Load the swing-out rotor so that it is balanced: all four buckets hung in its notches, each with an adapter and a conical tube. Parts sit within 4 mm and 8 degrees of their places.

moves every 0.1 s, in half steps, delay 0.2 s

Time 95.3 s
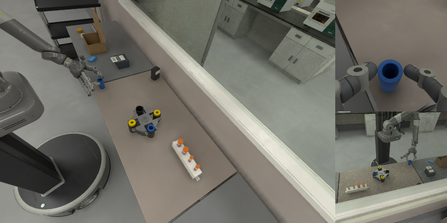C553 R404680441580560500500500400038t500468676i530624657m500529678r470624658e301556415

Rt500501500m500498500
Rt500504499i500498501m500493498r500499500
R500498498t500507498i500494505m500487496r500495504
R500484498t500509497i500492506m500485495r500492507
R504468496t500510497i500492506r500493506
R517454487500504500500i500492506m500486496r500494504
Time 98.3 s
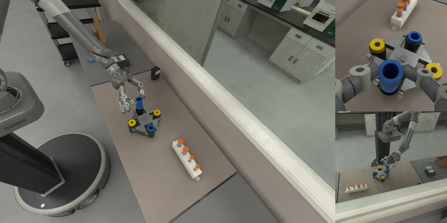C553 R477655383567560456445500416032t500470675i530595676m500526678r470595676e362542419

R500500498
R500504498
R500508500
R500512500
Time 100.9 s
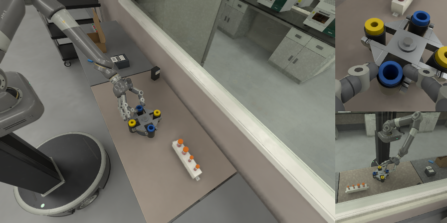C553 R477671383567560456445499416037t500468675i530595676m500528678r470595676e364558429

R504456498i500519489m500502500r500517491
R509438493500502500500i500527482m500499500r500527483
R521426482t500503500i500517488m500494499r500518488
R536424471500504498500t500499500i500512491m500499500r500512490
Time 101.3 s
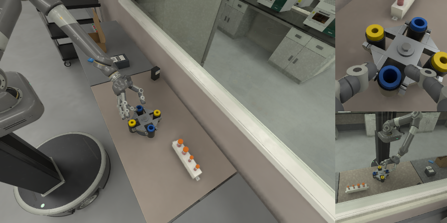C553 R477665383567560456445499416041t500466676i530606671m500531678r470605671e364552426

R551436458498504498500t500503500i500503497m500496499r500503497e529466464
R564452449498506498500t500500501i500502498m500503500r500503497
R572474445498506496500i500502498r500503497
R575488439498506496500i500504496m500503501
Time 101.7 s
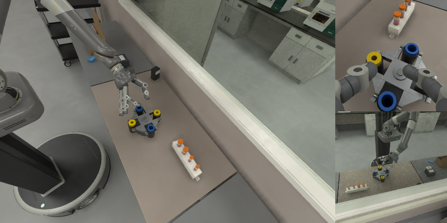C553 R485649376566560454443499418038t500467676i530623659m500528678r470621660e369539415

R575500439498506498500
R575510441498506498500r500503497
R575520441498506496500t500500499i500504496
R572526443500504496500r500503497
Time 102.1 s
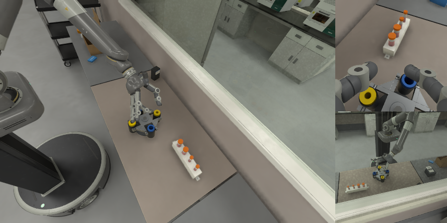C553 R501645364564558450439499421040t500467676i530622660m500531678r470620661e383541411

R572532443500504498500r500503497
R570536443498504498500r500503497
R568544445498504498500r500503497e569566489
R564548451500504498500e565568487
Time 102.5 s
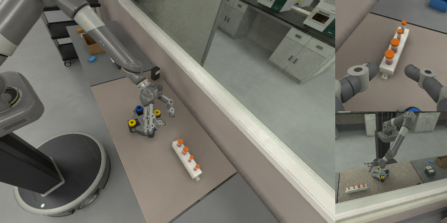C553 R518651351563556447435500424040t500467676i530622660m500531678r470618663e400550408

R551550460500504498500e555562486
R538546471e541552489
R523538484500500498500r500506495e526542496
R511528493500500498500e514528501
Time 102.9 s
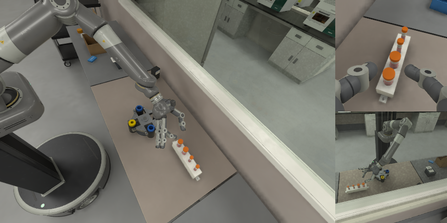C553 R532661339561555443432500426040t500467675i530622660m500531678r470616665e415563404

R504516498
Rr500505496
Rr500505496
R498500500r500505496
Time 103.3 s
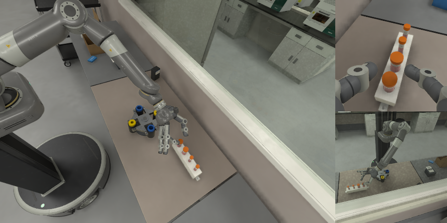C553 R535667337561555443432500427040t500467675i530622660m500531678r470618663e419569403

R498502500r500504496
R500514498498500500500r500503497
R500528498t500503500i500503497m500497500
R500534500t500502500i500502498m500495499r500499500
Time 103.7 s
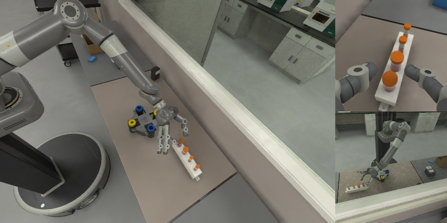C553 R535667337562555443432500427040t500467675i530622660m500531678r470623659e419570404

R498530500t500502500i500503497m500497500r500501500
R500520500t500504500m500495500
R500512500m500496500
R500506498t500504500m500495500
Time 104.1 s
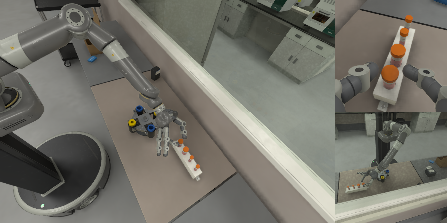C553 R535674336562554443432500427035t500469675i530621661m500527678r470623658e420576405

Rt500504500m500495500
R500500500t500504500m500495500
Rt500499500m500499500
Rt500502499i500503497m500495498r500498502
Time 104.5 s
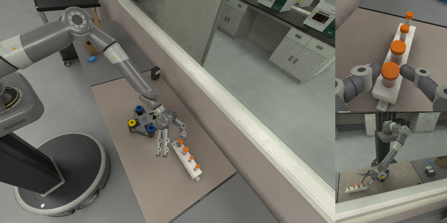C553 R535676336562554443432500427026t500473675i530621661m500523678r470625657e420578406

Rt500505498i500499500m500491496r500494505
R500498500t500507498i500496504m500489496r500493506
R500486500t500507498i500494505r500492506
R500470500t500507498i500494504r500492506
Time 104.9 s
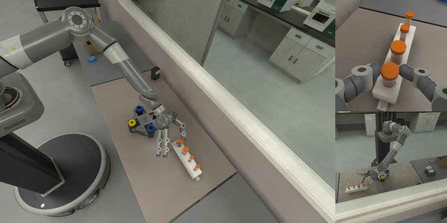C553 R535676336562554443432500427024t500473675i530619662m500521678r470623658e420578406

R498454500i500494504r500492506
R496440500500498500500i500495504r500492505
R484428505500496500500i500493504r500492505
R469422512500494500500r500492505
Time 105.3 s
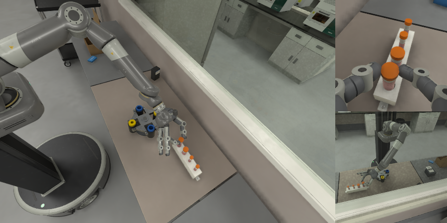C553 R535670336562554443432500427023t500474675i530611668m500520677r470613666e419572405

R450432520500492500500t500507498r500492505
R436448525500488500500i500495503r500492505
R426466529500486500500i500494503r500492504
R418478530498486500500
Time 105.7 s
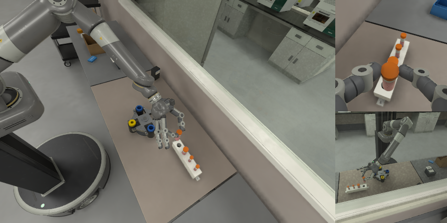C553 R528654339564554446436500423023t500474675i530604672m500520677r470604672e409559407

R416490530498486500500e401574595
R418496530500484500500i500497501r500497501e404572577
R430502525500486500500e420560554
R442506520498490500500i500497501
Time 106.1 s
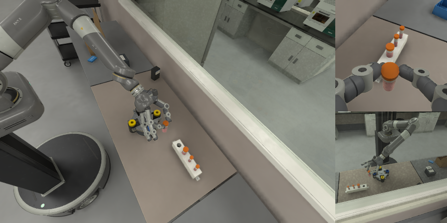C553 R510649346570554454445500416023t500474675i530598675m500520677r470596676e388568427

R459508515498494500500
R473506508500496500500
R486506503
hold
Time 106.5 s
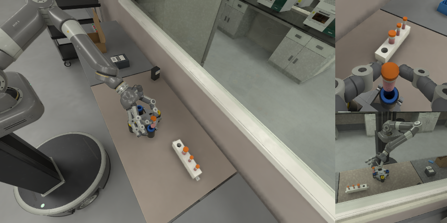C553 R497649351574554460453500412023t500474675i530595676m500520677r470594676e372579436

hold
hold
R502504498500500502500
R502510498
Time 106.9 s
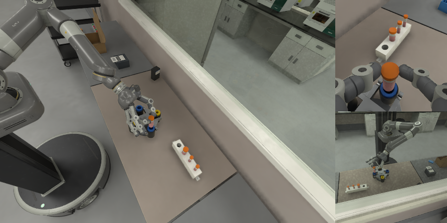C553 R495650351575554461454500411023t500474675i530595676m500520677r470594676e371580436

R502520498
R500526500
R500530500
R500534500
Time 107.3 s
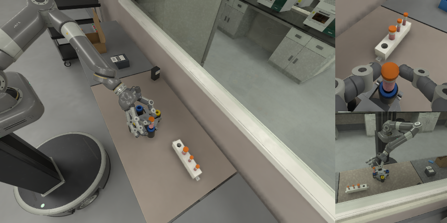C553 R496652351574555461454499411023t500474675i530595676m500520677r470594676e372582436

R500538500
R500536500
R500530498
R498524498
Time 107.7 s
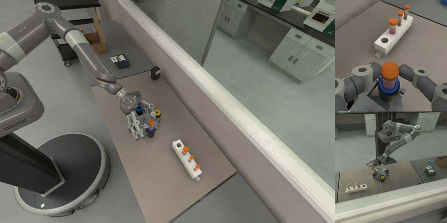C553 R496660351574554461454499411023t500474675i530595676m500520677r470594676e373591438

R498516500
R500510500
hold
hold
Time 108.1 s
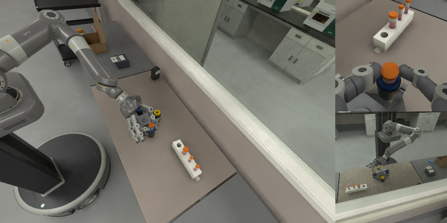C553 R496665351574554461454499411023t500474675i530595676m500520677r470594676e373597438

hold
Rt500504499m500495499
R500498500t500501500m500499500
Rt500498500m500501500
R500498500t500497500m500502500
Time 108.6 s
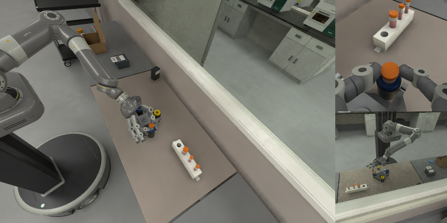C553 R496666351574554461454499411023t500474675i530595676m500521677r470594676e373597438

R500496500
R500494500
R500486500i500509496m500503500r500509496
R504476498t500498500i500519490m500506500r500517491
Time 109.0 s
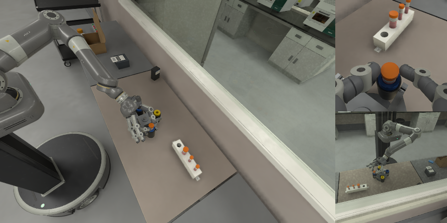C553 R496665351574554461454499411028t500472675i530595676m500523678r470594676e373597438

R525470486t500497500i500520488m500507500r500517491
R548472473500504500500i500515490r500516490e556462478
R571486461500506500500i500511491r500515489e579464468
R584500454500508500500i500510492r500512491e593484459
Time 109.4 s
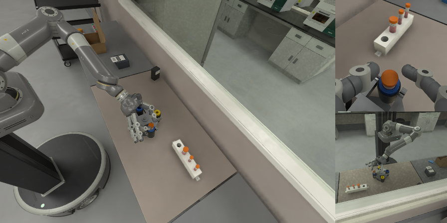C553 R498661350574554461454499411034t500470675i530610668m500527678r470608669e375592437

R590510450500508500500t500499500e596494453
R590514450502508500500r500503497
R588518450502508500500i500501499r500502498
R586522454500506498500r500503497
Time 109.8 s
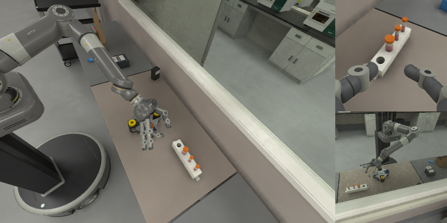C553 R516660340572555456448499414039t500468675i530623658m500530678r470623659e395587429

R575522461500506498500r500504496
R560522468500504500500
R544516477500502500500r500504496
R527516486500502500500r500503497
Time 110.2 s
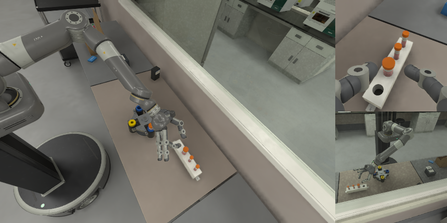C553 R534664330569555453444500417039t500468676i530624657m500530678r470622660e414584415

R512508495
hold
R500500502r500503497
hold
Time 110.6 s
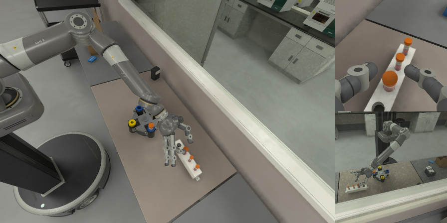C553 R541667326568555451442499418039t500468676i530624657m500530678r470621660e421582407

hold
Rr500503497
R500508500
R500522498502502498500r500503497
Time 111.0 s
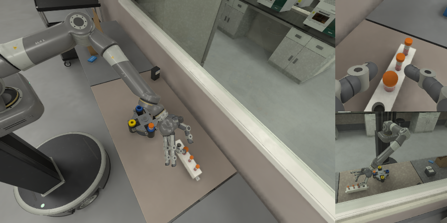C553 R541667326568555451442499418039t500468676i530624657m500530678r470620661e421583407

R500532498t500501500m500498500r500506495
R500534498t500504499i500497503m500493498r500504496
R500526500t500504500i500501500m500495500r500506495
R500516500t500504500m500496500
